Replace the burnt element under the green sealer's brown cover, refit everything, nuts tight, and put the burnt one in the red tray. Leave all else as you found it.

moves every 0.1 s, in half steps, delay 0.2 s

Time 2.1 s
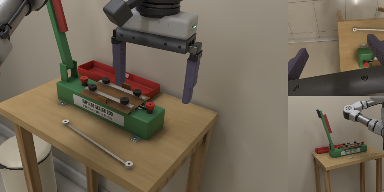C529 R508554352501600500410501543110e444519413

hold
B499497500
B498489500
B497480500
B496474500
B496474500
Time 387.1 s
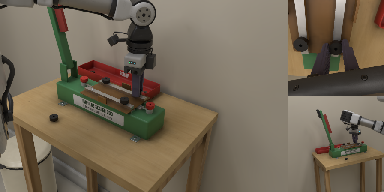C529 R502598429501600500531500595022e417524402

R500500500500610500500
R500500500500610500500
R500500500500610500500e494526505
R500500500500610500500
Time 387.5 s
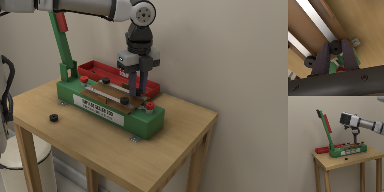C529 R502598429501600500588499547022e415528403

R500500500500612500500
R500500500500612500500
R500500500500610500500
R500500500500610500500
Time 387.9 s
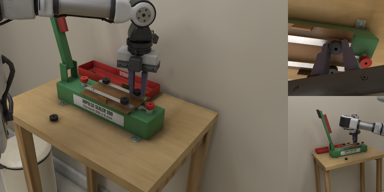C529 R502598429501600500594499466022e415533404

R500500500500610500500
R500500500500610500500
R502500499500610500500
R502500499500612500500
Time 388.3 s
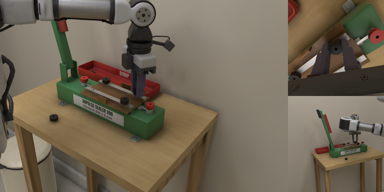C529 R502598429501600500547500412022e414537404

R502500499500612500500e500522503
R502500499500610500500
R502500499500610500500
R502500499500612500500
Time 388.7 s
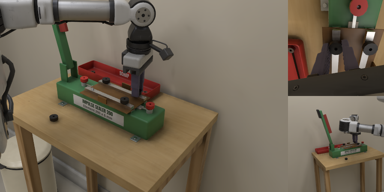C529 R502598429501600501457501410022e414540405

R502500499500612500500
R502500499500610500500
R502500499500610500500
R502500499500610500500
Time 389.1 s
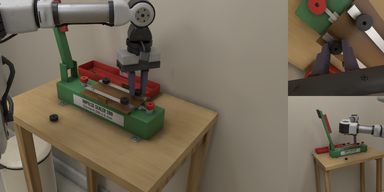C529 R502598429501600501404502472022e414543405

R502500499500610500500
R502500499501612502500
R502500499501594502500
R502500499500550500500
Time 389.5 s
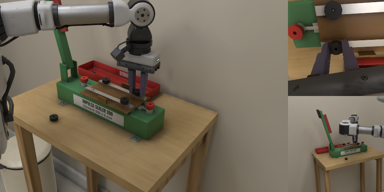C529 R502598429502600500409501542022e414545405

R500500500500516500500
hold
hold
R502500499500498500510
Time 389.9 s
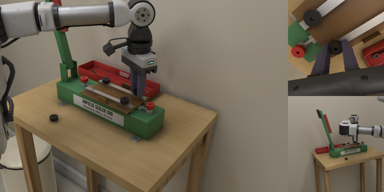C529 R502598429501600500444501583022e414546405

R502500499500498500509
R502500499500500500500
hold
R500500500
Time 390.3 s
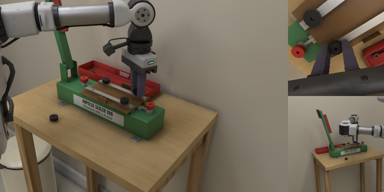C529 R502598429501600500444501583022e414546406

hold
R498500501500482500500
R500500500500440500500
R500500500500406500500e500498500
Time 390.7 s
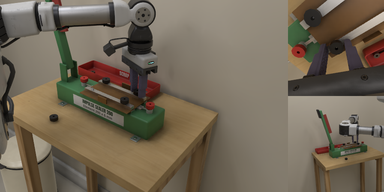C529 R503598429501600500444501583031e414546406

R500500500500392500500
R500500500500390500500
R500500500500388500500
R500500500500388500500
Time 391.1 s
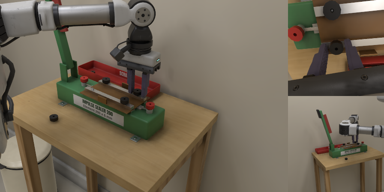C529 R502598429501600500407501536031e414545405

R500500500500390500500
R500500500500390500500
R500500500500390500500
R500500500500390500500
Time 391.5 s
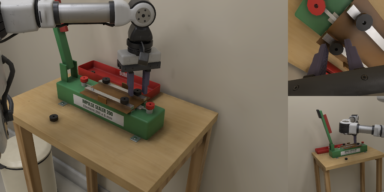C529 R502598429501600501407501464031e414542405

R500500500500390500500e499492498
R500500500500390500500
R500500500500388500500
R500500500500388500500
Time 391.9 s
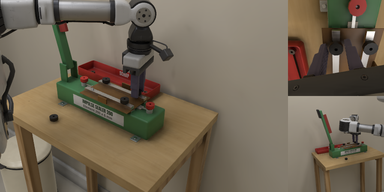C529 R502598429501600501473501404031e414540405

R500500500502390499500
R498500501502390499500
R500500500500390500500
R500500500500390500500e502490499
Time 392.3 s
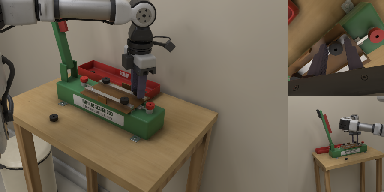C529 R502598429500600500545500411031e415536404

R500498500500390500500
R500500500500390500500
R500500500500390500500
R500500500500388500500
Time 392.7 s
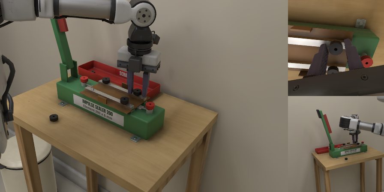C529 R502598429501600500599499483031e415533404

R500500500500388500500
R500500500500390500500
R500500500500390500500
R500500500500408500500
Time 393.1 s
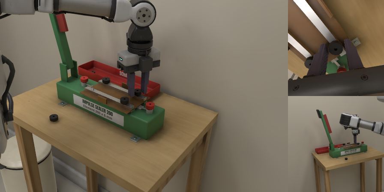C529 R502598429501600500584499554031e416528403

R500500500500450500500
hold
R500500500500498500500
R500500500500500500469
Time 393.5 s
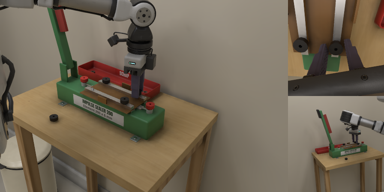C529 R502598429501600500528500596031e417524402

hold
hold
hold
hold
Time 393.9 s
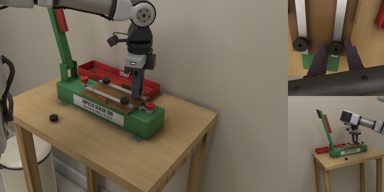C529 R502598429501600500526500597028e417524402

hold
R500500500500518500500
R500500500500560500500
R500500500500596500500
R500500500500608500500e492530506
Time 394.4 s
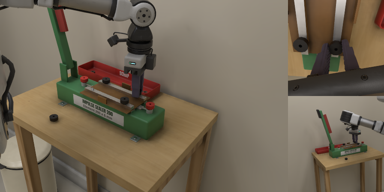C529 R502598429501600500531500595023e416524402

R500500500500610500500
R500500500500610500500
R500500500500610500500
R500500500500610500500
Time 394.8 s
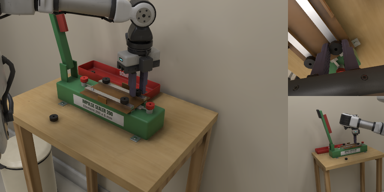C529 R502598429501600500588499547023e415530403

R500500500500612500500
R500500500500612500500
R500500500500610500500
R500500500500610500500
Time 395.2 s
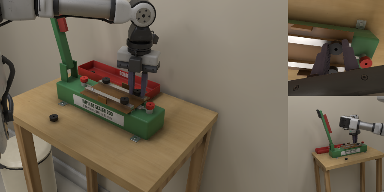C529 R502598429501600501597499476023e415534404

R500500500500610500500
R500500500500610500500
R500500500500610500500e500518503
R500500500500612500500
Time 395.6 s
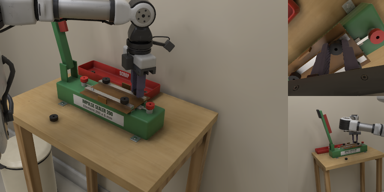C529 R502598429501600500538500408023e414537405

R500500500500612500500
R500500500500610500500
R500500500500610500500
R500500500500610500500
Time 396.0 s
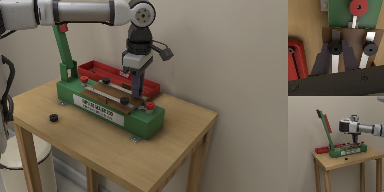C529 R502598429501600501457501410023e414541405

R500500500500610500500
R500500500500612500500
R500500500500612500500
R500500500500610500500e501514502
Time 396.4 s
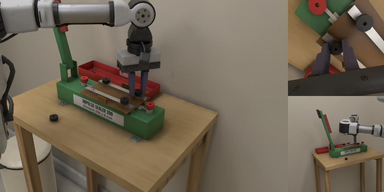C529 R502598429501600500404501471023e414543405

R502500499500610500500
R502500499500610500500
R500500500500594500500
R500500500500552500500
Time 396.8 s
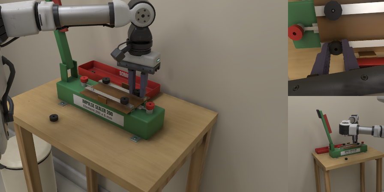C529 R502598429501600500414501552023e414546405

hold
hold
R502500499500500500510
R502500499500500500508
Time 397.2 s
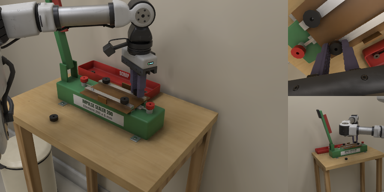C529 R502598429501600500444500583023e414546406

hold
hold
hold
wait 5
R498500501500496500500
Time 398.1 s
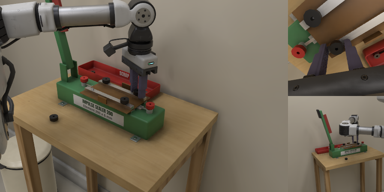C529 R503598429501600500444500583031e414546406

R498500501500462500500
R500500500500418500500
R500500500500396500500
R500498500500390500500e500498500
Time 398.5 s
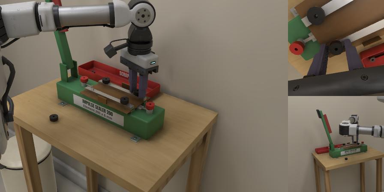C529 R502598429501600500429501570031e414546406

R500498500500390500500
R500500500500390500500
R500500500500390500500
R500500500500390500500
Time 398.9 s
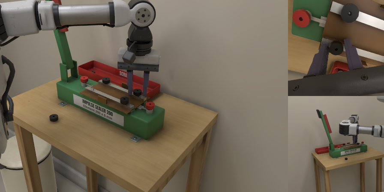C529 R502598429501600500400501495031e414545405

R500500500500388500500
R500500500500388500500
R500500500500390500500
R500500500500390500500
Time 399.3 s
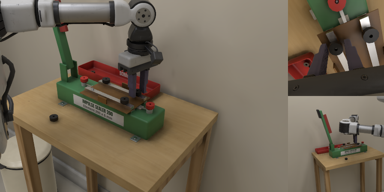C529 R502598429501600500437501422031e414542405

R500500500500390500500
R500500500500390500500
R500500500500390500500e499492498
R498500501500390500500
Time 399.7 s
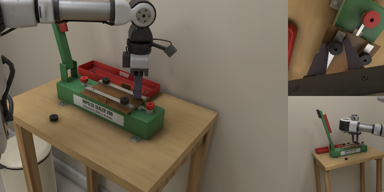C529 R502598429501600500515500401031e414539405

R498500501500388500500
R500500500500388500500
R500500500500390500500
R500500500501390502500
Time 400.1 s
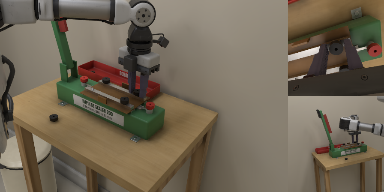C529 R502598429501600500583499445031e414536404

R500500500501390502500
R502500499500390500500
R500498500502390499500e499484496
R500500500500390500500
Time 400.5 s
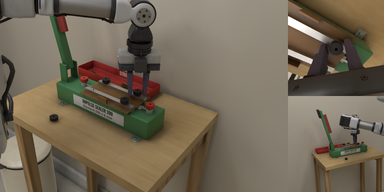C529 R502598429500600500597500524031e415531404

R500500500500390500500
R500500500500392500500
R500500500500426500500
R500500500500470500500
